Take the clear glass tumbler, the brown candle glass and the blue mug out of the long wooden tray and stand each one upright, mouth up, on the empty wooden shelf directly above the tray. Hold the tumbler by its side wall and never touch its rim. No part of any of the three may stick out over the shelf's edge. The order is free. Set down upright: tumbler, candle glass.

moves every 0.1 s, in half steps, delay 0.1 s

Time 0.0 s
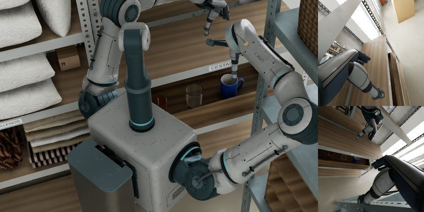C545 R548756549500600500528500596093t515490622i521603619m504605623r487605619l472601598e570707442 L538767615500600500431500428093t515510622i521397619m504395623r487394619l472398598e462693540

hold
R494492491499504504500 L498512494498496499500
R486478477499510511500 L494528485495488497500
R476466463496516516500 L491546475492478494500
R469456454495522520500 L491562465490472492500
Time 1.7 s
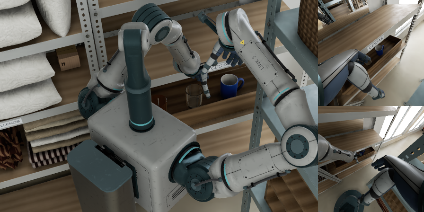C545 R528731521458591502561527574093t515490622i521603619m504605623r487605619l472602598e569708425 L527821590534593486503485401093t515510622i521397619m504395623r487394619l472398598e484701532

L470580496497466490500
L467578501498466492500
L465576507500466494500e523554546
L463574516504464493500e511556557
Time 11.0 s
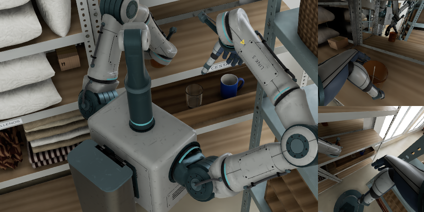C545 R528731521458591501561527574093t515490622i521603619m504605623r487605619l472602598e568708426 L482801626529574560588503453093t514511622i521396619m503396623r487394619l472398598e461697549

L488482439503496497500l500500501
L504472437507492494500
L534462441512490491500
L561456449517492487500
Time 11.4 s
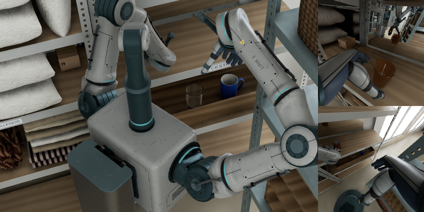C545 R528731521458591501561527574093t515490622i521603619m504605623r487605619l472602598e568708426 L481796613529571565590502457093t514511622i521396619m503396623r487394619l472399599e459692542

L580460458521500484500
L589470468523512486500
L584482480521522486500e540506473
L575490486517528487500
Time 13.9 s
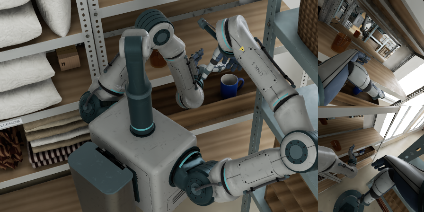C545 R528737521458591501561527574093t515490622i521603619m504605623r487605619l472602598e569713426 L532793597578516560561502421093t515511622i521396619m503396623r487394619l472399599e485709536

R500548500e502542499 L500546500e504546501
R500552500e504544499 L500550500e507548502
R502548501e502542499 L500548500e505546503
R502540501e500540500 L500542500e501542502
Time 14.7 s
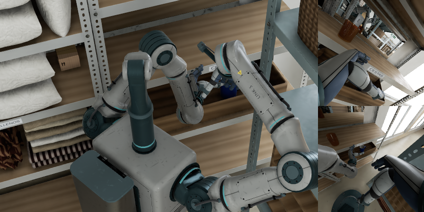C545 R528756521458591501561527574093t515490622i521603619m504605623r487605619l472602598e569731425 L532813597578516560561502421093t515511622i521396619m503396623r487394619l472399599e487728536

R500538500e500540500 L500540500e500540500
R500540500e500540500 L500540500e500540500
R500540500e500540500 L500538500e498540501
R500540500e499540498 L500540500e500540500
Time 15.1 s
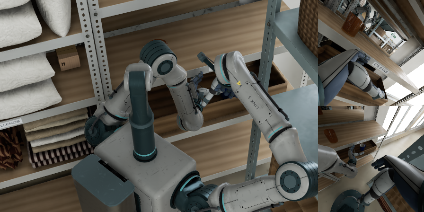C545 R528765521458591501561527574093t515490622i521603619m504605623r487605619l472602598e569740425 L532821597578516560561502421093t515511622i521396619m503396623r487394619l472399599e487737536

R500540500e500540500 L500542500e500540500
R500540500e500540500 L500540500e500540500
R500538500e500540500 L500538500e498538499
R500542500e500542500 L500542500e500540500
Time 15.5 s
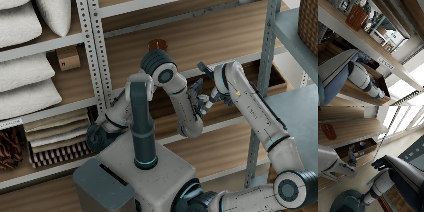C545 R528774521458591501561527574093t515490622i521603619m504605623r487605619l472602598e569749425 L532830597578516560561502421093t515511622i521396619m503396623r487394619l472399599e486745536

R500540500e500542500 L500542500e500542500
R500542500e500540500 L501542502e500542500
R500540500e500540500 L500538500e500540500
R500538500e500540500 L500538500e498538499
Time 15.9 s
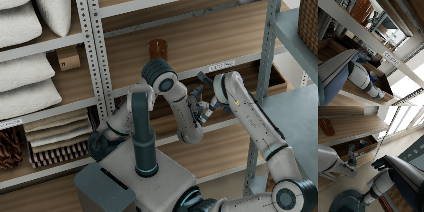C545 R528783521458591501561527574093t515490622i521603619m504605623r487605619l472602598e569758425 L532840597578516560561502421093t515511622i521396619m503396623r487394619l472399599e487754536

R500540500e500540500 L500540500e498540501
R500542500e500540500 L500542500e500542500
R500542500e500540500 L500542500e500542500
R500540500e500542500 L500542500e500540500
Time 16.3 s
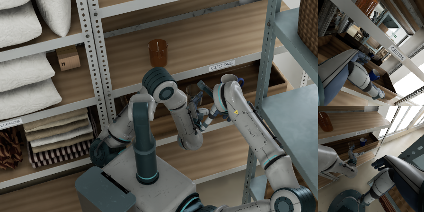C545 R528792521458591501561527574093t515490622i521603619m504605623r487605619l472602598e569767425 L532848597578516560561502421093t515511622i521396619m503396623r487394619l472399599e486763536

R500538500e500540500 L500538500e498540501
R500540500e500540500 L500540500e500540500
R500542500e500540500 L500540500e500540500
R500540500e500540500 L500540500e500538500
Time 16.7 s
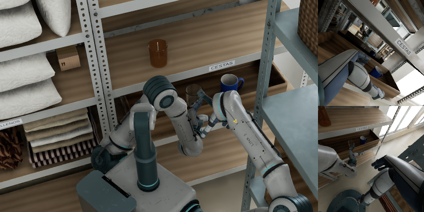C545 R528801521458591501561527574093t515490622i521603619m504605623r487605619l472602598e569776425 L532857597578516560561502421093t515511622i521396619m503396623r487394619l472399599e486772536

R500538500e500540500 L500538500e500538500
R500538500e500540500 L500540500e500538500
R500540500e500540500 L500540500e500540500
R500536500e498538501 L500534500e496536499
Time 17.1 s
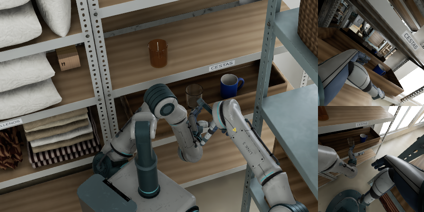C545 R528810521458591501561527574093t515490622i521603619m504605623r487605619l472602598e569784425 L532866597578516560561502421093t515511622i521396619m503396623r487394619l472399599e486781536

R500530500e496536501 L500528500e491532496
R500520500e496528501 L500522500e493524496
R500514500e498516501 L500514500e498514499
L500506500
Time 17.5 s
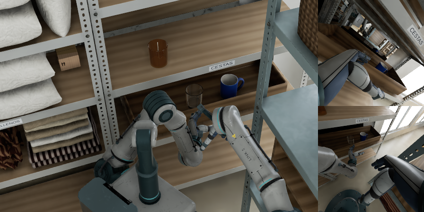C545 R528815521458591501561527574093t515490622i521603619m504605623r487605619l472602598e569792426 L532872597578516560561502421093t515511622i521396619m503396623r487394619l472399599e485788535

hold
hold
hold
L482492517506506498500e487500520
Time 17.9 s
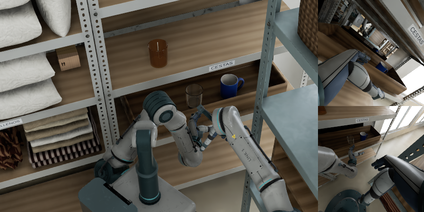C545 R528816521458591501561527574093t515490622i521603619m504605623r487605619l472602598e568793426 L532872597578516560561502421093t515511622i521396619m503396623r487394619l472399599e485789536

L464484535514514496500e482500526
L449480549517522493500
L443476557521526492500
L438476562519528495500
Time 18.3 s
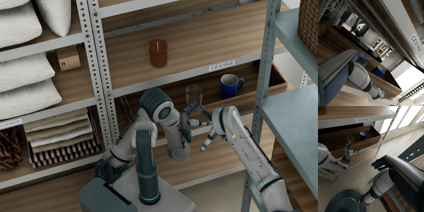C545 R528816521458591501561527574093t515490622i521603619m504605623r487605619l472602598e568793426 L524868605586508551551508414093t515511622i521396619m503396623r487394619l472399599e483789539

L438480564516530500500
L440484564512530505500
L443490559507528512500
L448498561501526518500e491518537
